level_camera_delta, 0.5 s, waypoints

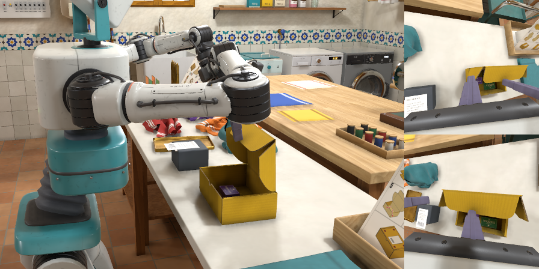R 103 370 1212, 18 92 36, 24 31 -92, 0. L 87 342 1365, 35 90 -24, 31 -35 -88, 0. Base. Camera 578, 0 29 96, 100 -1 0

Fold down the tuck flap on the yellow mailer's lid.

R524525507500500500500 L526498535483491534540 B500500500
